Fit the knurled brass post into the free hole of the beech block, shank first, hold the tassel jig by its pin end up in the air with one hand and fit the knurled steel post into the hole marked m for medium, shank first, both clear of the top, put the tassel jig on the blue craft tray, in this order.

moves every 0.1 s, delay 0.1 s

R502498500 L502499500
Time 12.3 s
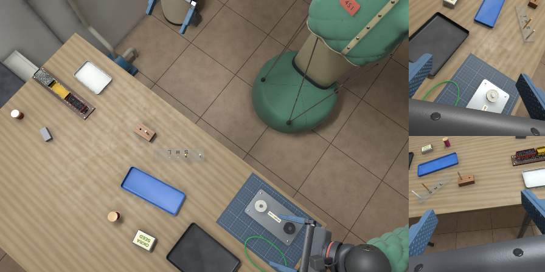C579 R474697375456554428415502553110e499678540 L553704221427567516524503597110e698732238

R502496500 L502496500
R502489500e495497495 L502489500e496492500
R501481501e495488495 L501481500e496484500
R502474501e494484494 L502474500e495478500
R502473501e493486494 L502473501e495478500
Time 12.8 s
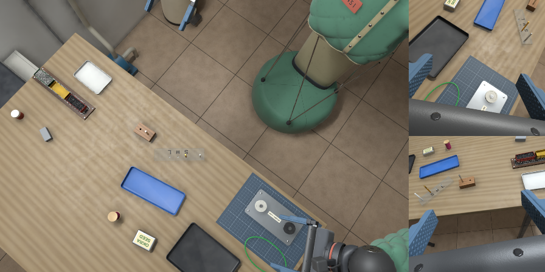C579 R474692375456554428415502553110e499675540 L552698221427567516524503597110e698728238

R502473500e493485493 L502474500e495478500
R501476500e494484494 L501476500e495479500
R501477500e494483494 L501478500e496480500
R501481500e495484495 L502482500e497482501
R502490500e495490495 L502490500e498489501
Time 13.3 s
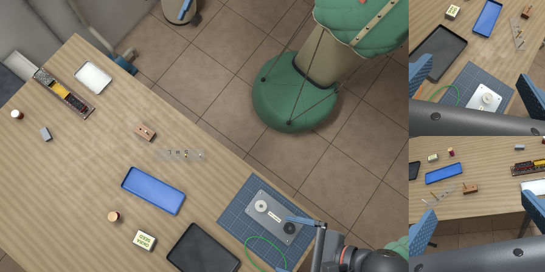C579 R474679375456554428415502553110e499663540 L552686221427567516524503597110e697716238

hold
hold
hold
hold
R504504492501500499460 L498505507500499499460
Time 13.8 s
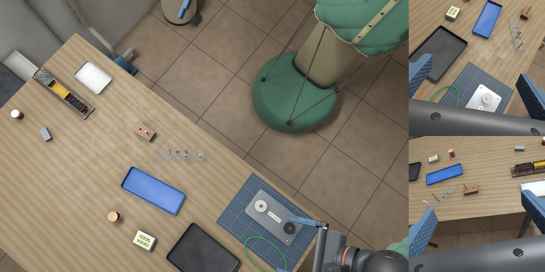C579 R474678374456554428415502553110e499659540 L552685221427567516524503597110e698713238

R506512481503500498460 L493513514500498497460
R507520470505500498460 L487521521500496494460
R508525463506500497460e458558439 L483527526500495492473
R509529458507501496478e459559431 L481530530499495492500
R511530455507501496500e464557428 L480532533499495492500
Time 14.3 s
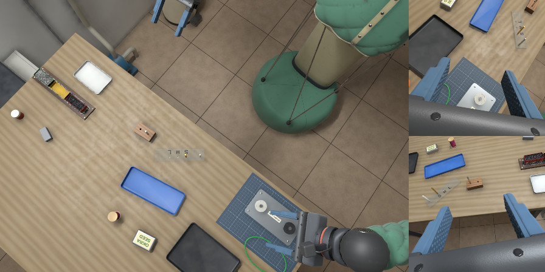C579 R477688361459561433415502553060e486676524 L546695230433573512518501598068e694714239

R512529456507500496500 L481531533500494491500
R513529456508500496500 L482531534500494491500
R512530455508500496500 L481532534499494491500
R511530456507501496500 L481531532499495491500
R511530457507501496500 L482529531500495492500
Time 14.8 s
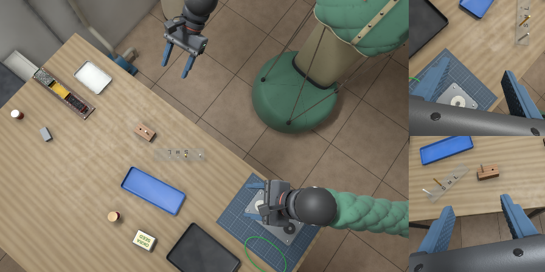C579 R482705337464573442416501554060e473701488 L534713247445583504508500600068e682718240

R511530456507500496500 L484526528500495493500
R511529456507500496500 L487522523500496494500
R511530456507500496500e501520440 L490517520500497495500
R512530455508500496500e502517442 L492514516499497496500
R511529456507500496500 L494510512499498497500
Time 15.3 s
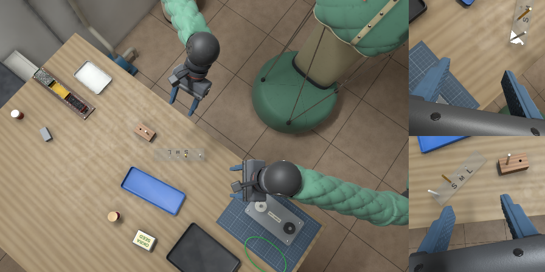C579 R487722313470583453416501554060e471714457 L526726260455589500500500600068e669722243

R511527460506501496500 L498505506500499498500
R510525463506501496500 L500500503
R509521468505500497500
R507517473504500498500
R505512480503500498500
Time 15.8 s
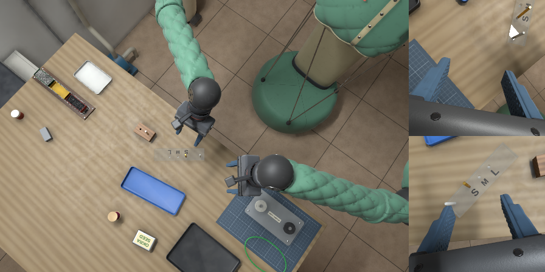C579 R492736293476590463416500555060e474721433 L525728262457590499499500600068e665722244

R505509485503500498500
R503504492
hold
hold
hold
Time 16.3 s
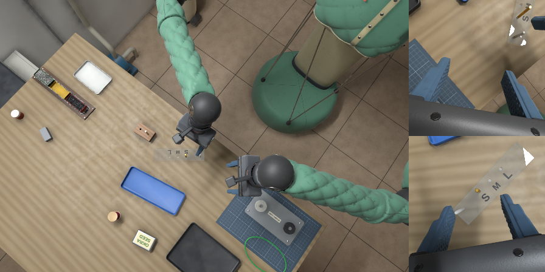C579 R493740288478591466416500555060e476722425 L525728262457590499499500600068e665722244

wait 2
R501498501 L501497501
R502497502
hold
R501498501
hold
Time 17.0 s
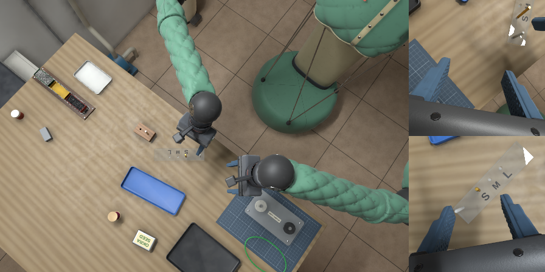C579 R493739288478591466416500555060e476722425 L525728262457590499499500600068e665722244

R500499499500500500462
R497504495
R494509491
R492515489
R492517489
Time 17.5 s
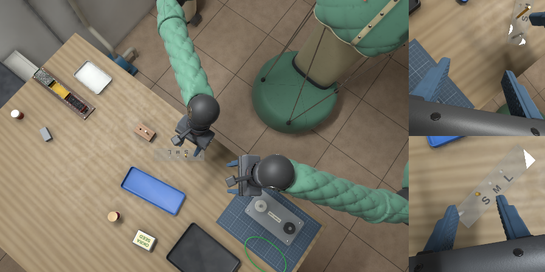C579 R492742286478591466416500555039e476723424 L525728262457590499499500600068e665722244

R495518492
R498516497
R500513500
R500508501
R501504501
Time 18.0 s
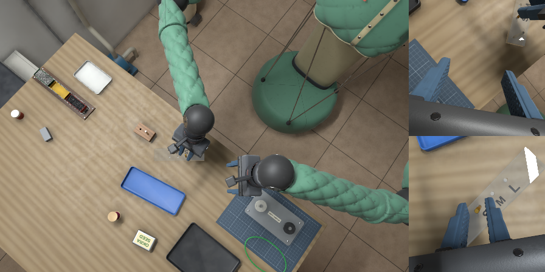C579 R489751282478591466416500555022e478726423 L525728262457590499499500600068e665722244

R501502501
hold
hold
R501498500500500500478
hold
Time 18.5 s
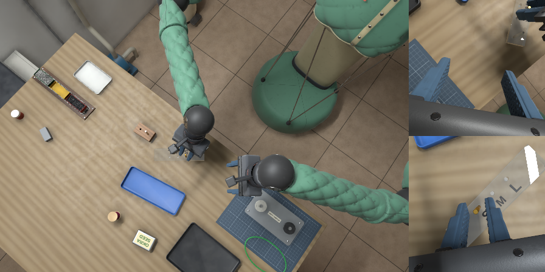C579 R489753283478591466416500555022e478727423 L525728262457590499499500600068e665722244

hold
hold
hold
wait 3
R501492501
R501484501
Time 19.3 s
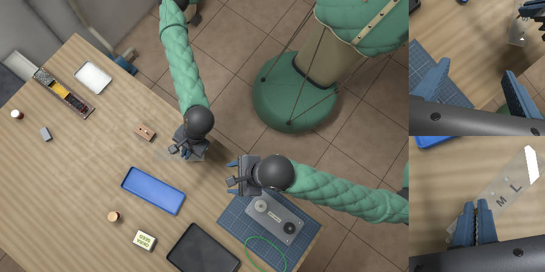C579 R489753282478591466416500555005e478727423 L525728262457590499499500600068e665722244

R500473501
R499466502
R491461507500502500500
R481465514500504500500
R470477522500505500500
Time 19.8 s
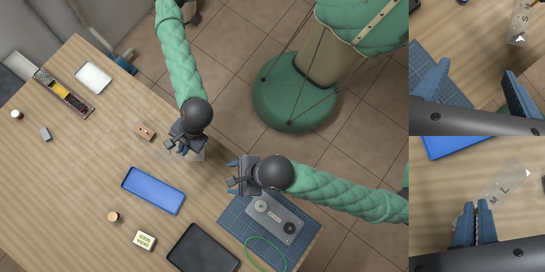C579 R486738284477591466417500556005e476721422 L525728262457590499499500600068e665722244

R461491529500507500500
R457499531500508500500
R457499531500508501500
R462499528500507501500
R466499525500506500500
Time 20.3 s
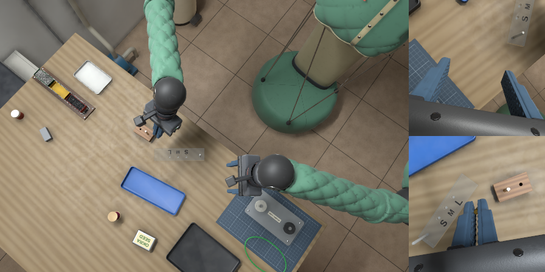C579 R465734299473591469425500566005e472716436 L525728262457590499499500600068e665722244

R470499522500505500500
R474499519500505501500
R481499514500504501500
R486498511500503500500
R494498506
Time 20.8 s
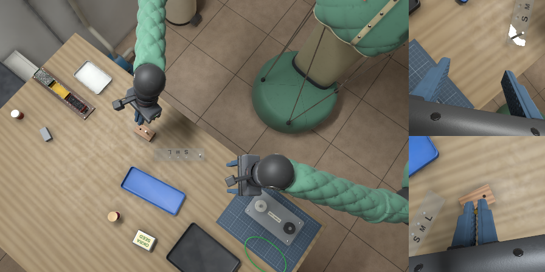C579 R451735309470591472431500573005e470714447 L525728263457590499499500600068e665722244

hold
R501498500
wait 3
R502498500
R503498499
hold
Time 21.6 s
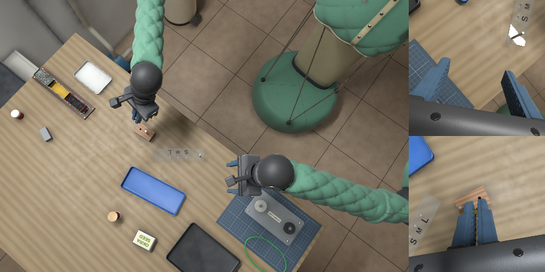C579 R449734310470591472432500573005e470714448 L525728262457590499499500600068e665722244

hold
hold
R498504497500500500509
R496512495
R496517494
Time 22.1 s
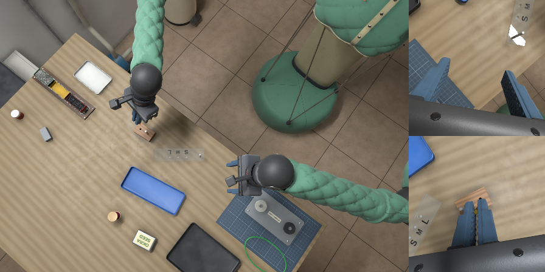C579 R449736309470591472432500573005e470714447 L525728262457590499499500600068e665722244

R497519495
R498517498
R500514500
R502509500
R502506500
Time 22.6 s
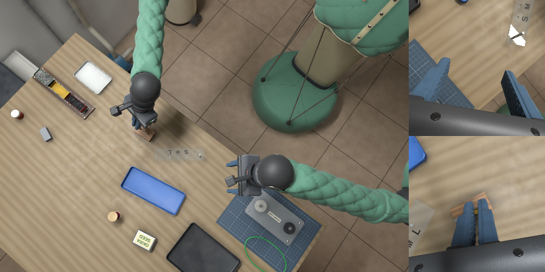C579 R447746307470591472432500573006e472718447 L525728262457590499499500600068e665722244

R501503500
R501501500
hold
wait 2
R501498501
R501499501
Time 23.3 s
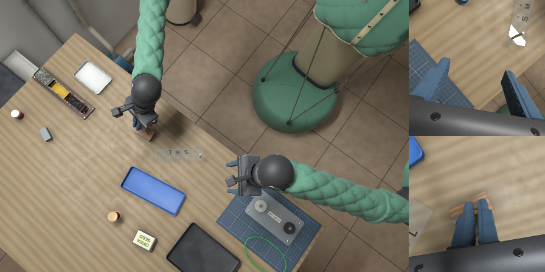C579 R447748307470591472432500573006e472719447 L525728262457590499499500600068e665722244

hold
R502499501
hold
hold
hold
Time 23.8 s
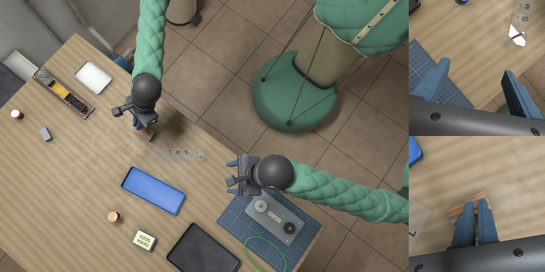C579 R447748307470591472432500573006e472719447 L525728262457590499499500600068e665722244

R501498499
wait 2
R502499500
R502500500
R501501500
R501504501
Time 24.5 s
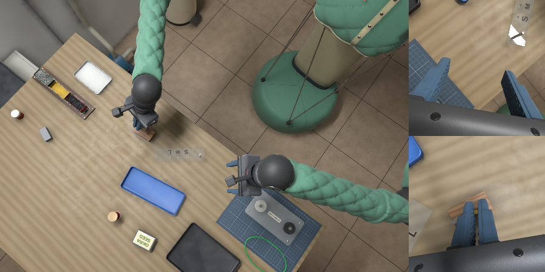C579 R447748307470591472432500573006e472719447 L525728262457590499499500600068e665722244

R501506500
R501505500
R502503500
R502501501
hold
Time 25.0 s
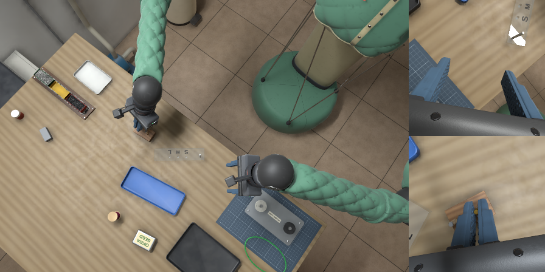C579 R447751307470591472432500573006e473720447 L525728262457590499499500600068e665722244

hold
hold
R501498500500500500511
hold
hold
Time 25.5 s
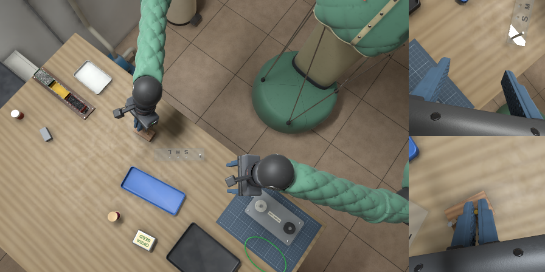C579 R447752307470591472432500573015e473720448 L525728262457590499499500600068e665722244

hold
R502492500
R502482500
R507478497
R517482490
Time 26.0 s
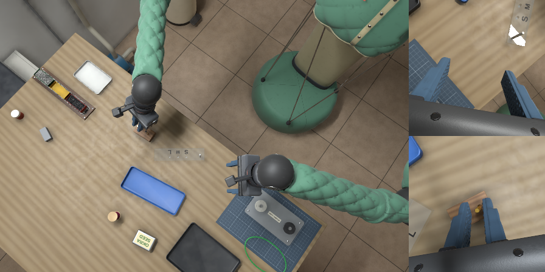C579 R447747307470591472432500573017e472719447 L525728262457590499499500600068e665722244

R522494487
R516507490
R509515495
R503514499
R502509500
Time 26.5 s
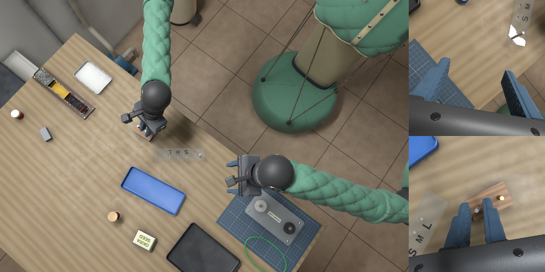C579 R454749303470591472432500573017e473721443 L525728262457590499499500600068e665722244

R501503500
R502500500
hold
R502499500500500500483
hold
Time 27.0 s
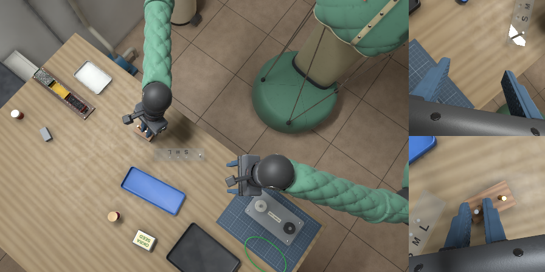C579 R454751302470591472432500573017e473722443 L525728262457590499499500600068e665722244

hold
hold
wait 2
R501491501 L495504508
R501483501 L487510516
R501473500 L478516524e472514513
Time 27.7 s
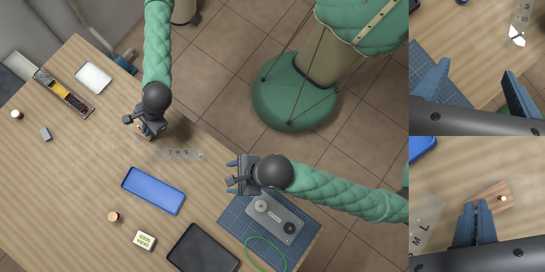C579 R454751303470591472432500573005e473721443 L524729263457590499499500600068e664722244

R502465500500499501500 L473519528
R506458499500496501500 L472521531
R512456498500492500500 L473519530
R519466497500487500500 L477517526
R523480497500483500500 L481513522
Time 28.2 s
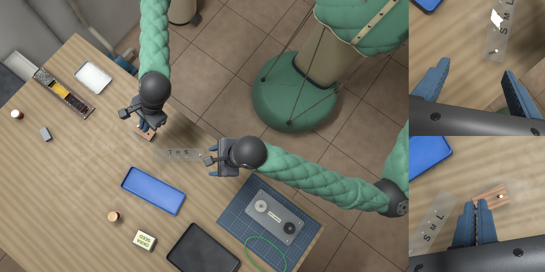C579 R456733302471591470428500569005e471715441 L510739278458591500499500600068e650729251

R525486496500482500500 L485511518
R525487496500481500500 L488508513
R524488496500481500500 L495503506
R524488496500482499500
R523488496500483499500
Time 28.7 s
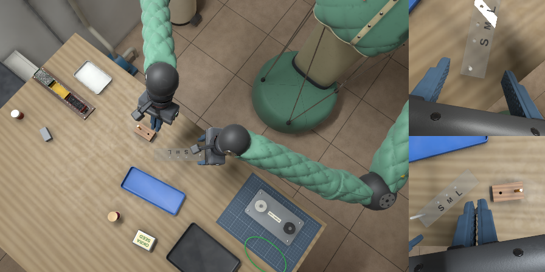C579 R468725300482591463409499542005e470712441 L502745286458591499499500600068e642731255

R521489497500485500500
R518490498500487500500
R515491498500489500500
R512493499500491500500
R510494499500493500500
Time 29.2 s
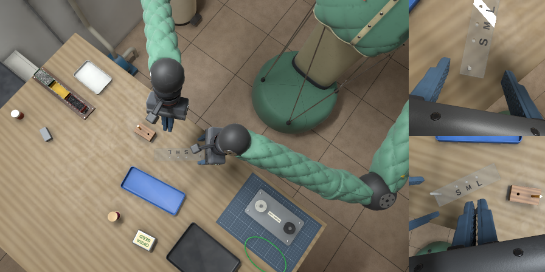C579 R478721299493591460401500517005e469710440 L502745286457590499499500600068e642731255

hold
L501498501
hold
hold
L501499500
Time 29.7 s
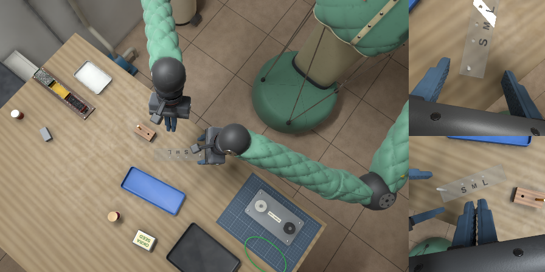C579 R480720299495591459401500511005e469710440 L502745286457590499499500600068e642731255

hold
L502499499
hold
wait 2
L499507500500500500492
L498516500
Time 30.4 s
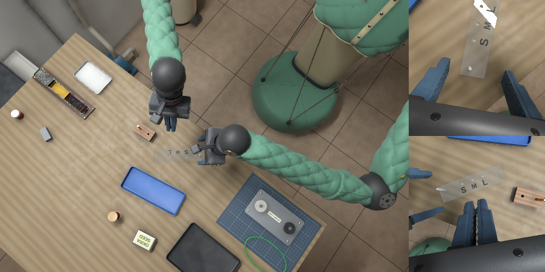C579 R480720299495591459401500511005e469710440 L502745286457590499499500600068e642731255

L497524501
R502498500 L497526500
L498525500
L500518500
L502513500
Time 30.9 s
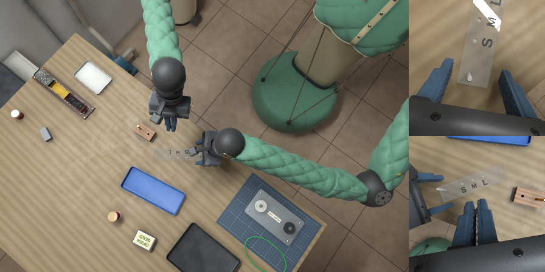C579 R480720299495591459401500511005e469710440 L500757286458591500499500600060e643736257

L502510500
L502506500
L501502500
hold
hold
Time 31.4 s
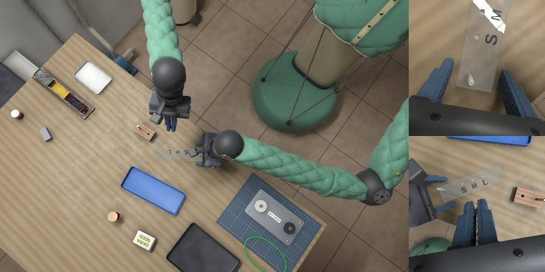C579 R480719299495591459401500511005e469710440 L500762286457591499499500600060e644738258

L501498500500499500460
L502498500500499500460
L502498501500500500460
L502498500500500500460
L501499500500500500490
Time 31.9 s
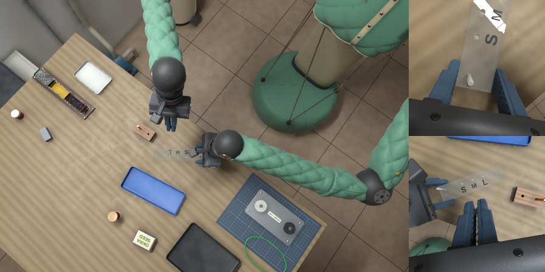C579 R480719299495591459401500511005e469710440 L500762286458591499498500600044e644738258

L501499500500500500490
L501499500500500500490
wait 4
R501499498 L501491500
R501500496 L501482500500501500500
R501500495 L500470500500502501500
R501499495 L500466499500504501500e491489497
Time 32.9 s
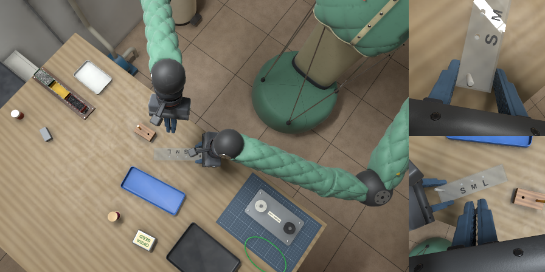C579 R480720297496591459401500511005e469710439 L500758286458591499499500600044e643737258

R502499495 L498470495500510501500e491488496
R502500494 L496478492500515500500e492488496
R501501493 L496484490500517500500
R501500493 L496484491500518501500
R501500495 L496485491500517501500
